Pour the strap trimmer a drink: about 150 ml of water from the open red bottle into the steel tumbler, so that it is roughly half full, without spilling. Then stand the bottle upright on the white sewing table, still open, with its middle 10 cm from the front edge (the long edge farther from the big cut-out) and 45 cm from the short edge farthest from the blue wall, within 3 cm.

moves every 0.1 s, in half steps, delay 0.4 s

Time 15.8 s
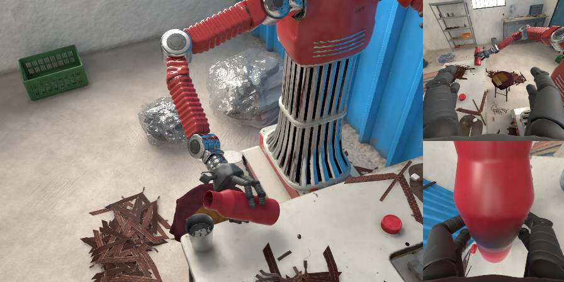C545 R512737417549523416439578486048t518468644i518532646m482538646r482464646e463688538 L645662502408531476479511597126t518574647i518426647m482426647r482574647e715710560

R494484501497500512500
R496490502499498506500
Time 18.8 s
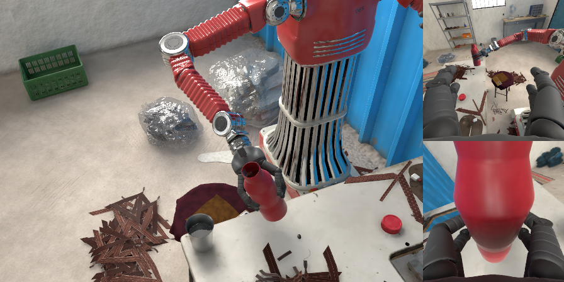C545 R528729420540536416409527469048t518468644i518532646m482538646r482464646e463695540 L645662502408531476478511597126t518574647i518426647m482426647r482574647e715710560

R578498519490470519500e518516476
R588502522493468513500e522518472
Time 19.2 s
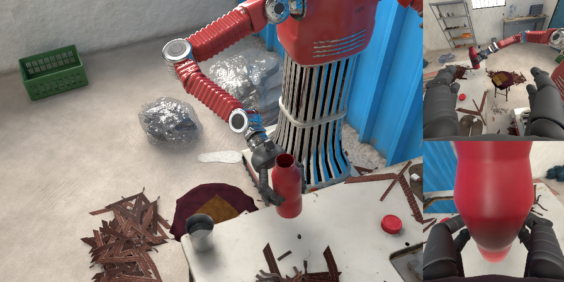C545 R544729423547537420413507452048t518468644i518532646m482538646r482464646e466698536 L645662502408531476478511597126t518574647i518426647m482426647r482574647e715710560

R588524520500472500500
R580534519500478500500
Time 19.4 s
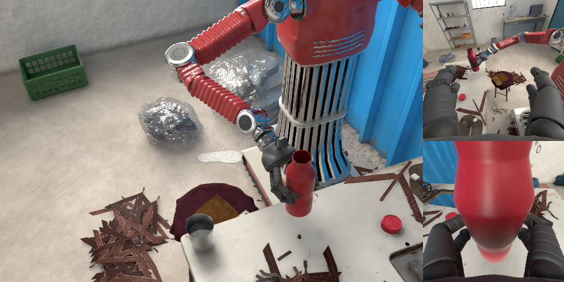C545 R553729426555537425419501441048t518468644i518532646m482538646r482464646e469701533 L645662502408531476478511597126t518574647i518426647m482426647r482574647e715710560

R566544516500486500500
R543546512500492500500
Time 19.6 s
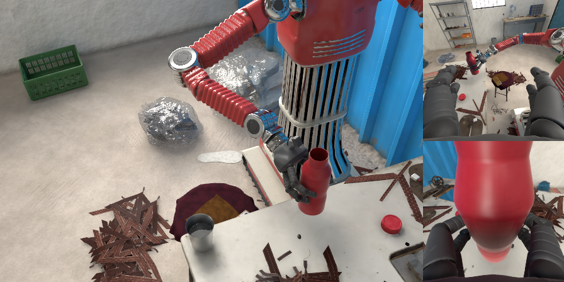C545 R564731428562537431426500433048t518468644i518532646m482538646r482464646e472703529 L645662502408531476478511597126t518574647i518426647m482426647r482574647e715710560

R523542508
R511534507
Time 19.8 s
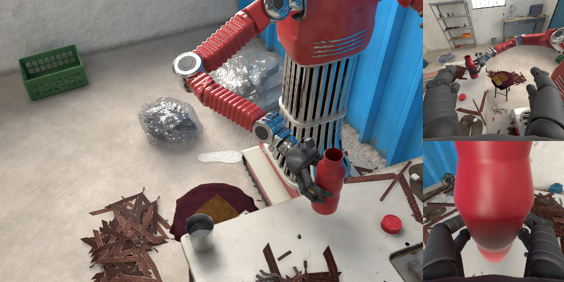C545 R573735430568537437432500427048t518468644i518532646m482538646r482464646e476706526 L645662502408531476478511597126t518574647i518426647m482426647r482574647e715710560

R504522504
R500514502
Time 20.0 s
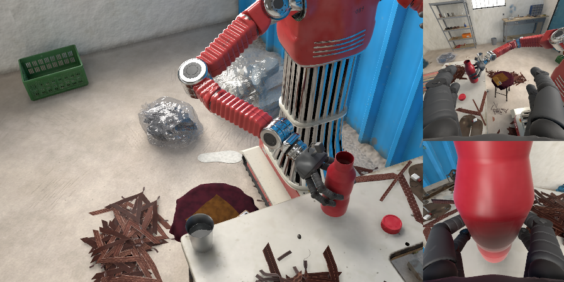C545 R578741431570537439434500424048t518468644i518532646m482538646r482464646e478710524 L645662502408531476478511597126t518574647i518426647m482426647r482574647e715710560

R500508502
hold
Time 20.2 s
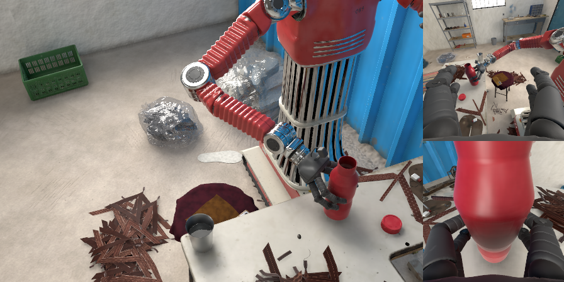C545 R580745431570537439435500424048t518468644i518532646m482538646r482464646e480712524 L645662502408531476478511597126t518574647i518426647m482426647r482574647e715710560

hold
hold
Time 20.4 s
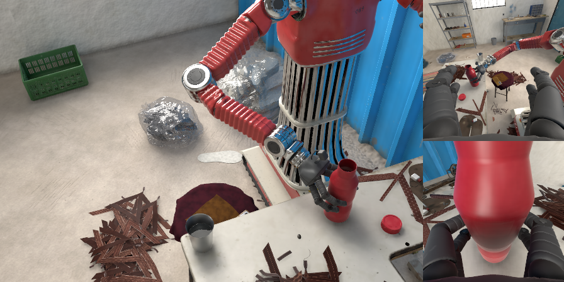C545 R580747431570537439435500424048t518468644i518532646m482538646r482464646e480713524 L645662502408531476478511597126t518574647i518426647m482426647r482574647e715710560

Rt500522494i500466488m500464490r500534490
R498498502t500505499i500491499m500491499r500509499
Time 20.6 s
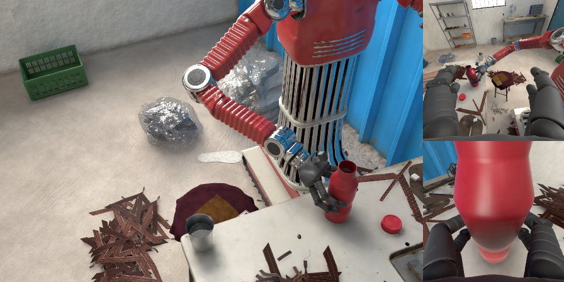C545 R580748431570537439435500424048t518468644i518532646m482538646r482464646e480714524 L645662502408531476478511597126t518574647i518426647m482426647r482574647e715710560

Rt500499500i500500501m500500501r500500501
hold
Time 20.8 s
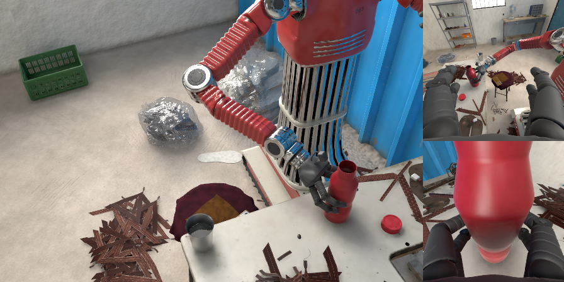C545 R580748431570537439435500424048t518468644i518532646m482538646r482464646e480714524 L645662502408531476479511597126t518574647i518426647m482426647r482574647e715710560

R498498502i500500499m500499500r500500499
Rt500500499i500500499m500500499r500500499
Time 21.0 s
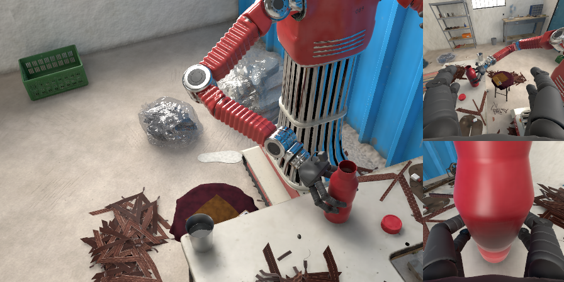C545 R580748431570537439435500424049t518467645i518532646m482538646r482463646e480714524 L645662502408531476479511597126t518574647i518426647m482426647r482574647e715710560

R496496504t500498500i500502499m500503499r500498499
R494494505t500492501i500510500m500507500r500493500
